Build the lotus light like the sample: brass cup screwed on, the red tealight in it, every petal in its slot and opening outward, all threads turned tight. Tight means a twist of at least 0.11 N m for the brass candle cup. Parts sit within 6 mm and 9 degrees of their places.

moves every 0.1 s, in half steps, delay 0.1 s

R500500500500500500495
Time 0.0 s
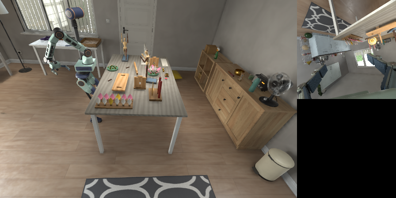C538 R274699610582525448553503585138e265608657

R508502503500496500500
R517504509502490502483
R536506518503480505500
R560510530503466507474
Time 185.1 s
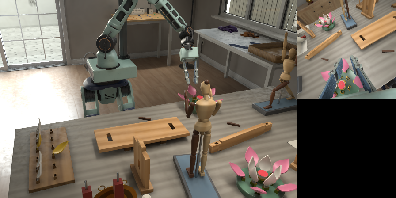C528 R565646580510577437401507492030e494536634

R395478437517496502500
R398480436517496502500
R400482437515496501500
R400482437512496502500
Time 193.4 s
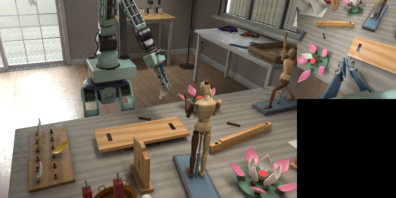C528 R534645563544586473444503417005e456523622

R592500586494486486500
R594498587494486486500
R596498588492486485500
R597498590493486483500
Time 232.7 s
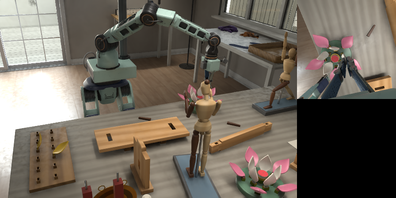C528 R591663587500600497534497406006e508563596

R498508499
hold
hold
R500500500
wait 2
R500510500502496501500
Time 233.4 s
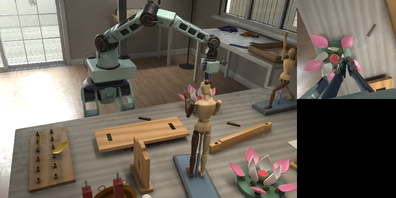C528 R591664587500600497534497406006e508564596

R500518500503492499500
R500526500503494499500
R500528500
R502526501500498500500
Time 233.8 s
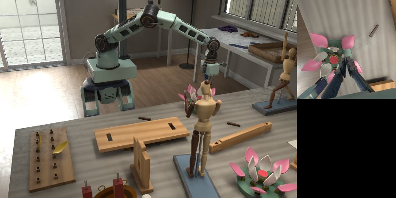C528 R591668587500600499537499407006e509565594

R502518501
R500508500
R500504500
hold
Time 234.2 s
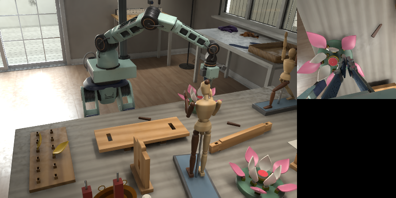C528 R591672587500600499538499408006e510567594

R500504500
hold
hold
R500504500500500500524
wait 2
R500502500
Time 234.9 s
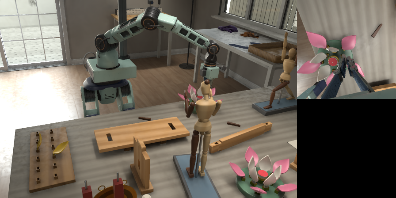C528 R591672587500600499538499408012e510568594

hold
hold
R500492500
R500480500
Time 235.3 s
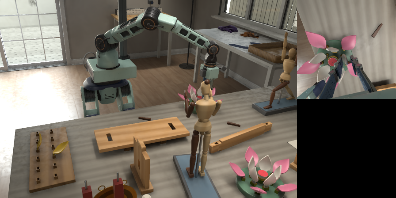C528 R591672587500600499538499408030e510568594

R500460500
R499436502499500497500e479472500
R492416502496500491500
R484404505493500480500
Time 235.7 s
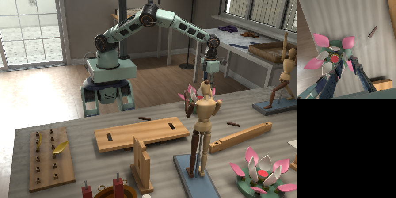C528 R591661587502600498538497408030e507563594

R475398509490500468504
R465402511486500454500
R459408512483500448504
R457410516483500448500
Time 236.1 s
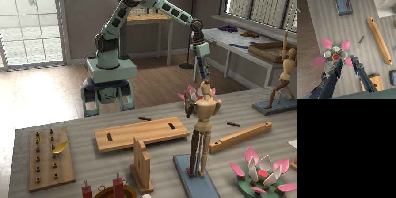C528 R584639589531594488534478409036e486541601

R461416518484500450500
R460422515483500452500
R468438513487500461503
R480462507491500475500
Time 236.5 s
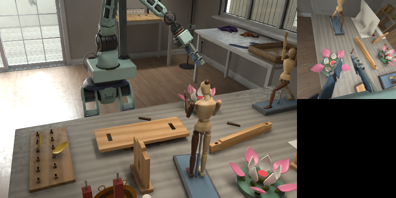C528 R575621592564574477521455413039e461524623

R492484502496500486500
hold
hold
hold
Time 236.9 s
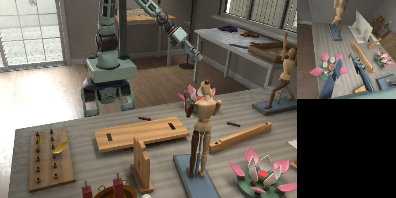C528 R573618593570567475517451414040e455522632

hold
hold
hold
hold
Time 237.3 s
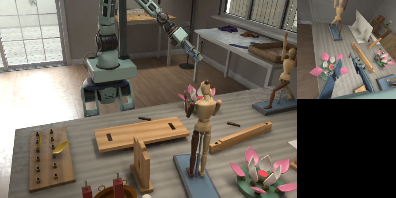C528 R573618593570567475517451414040e455522632

hold
hold
hold
hold
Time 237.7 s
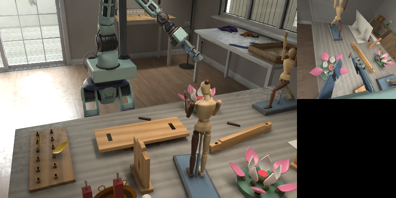C528 R573618593570567475517451414040e455522632

done
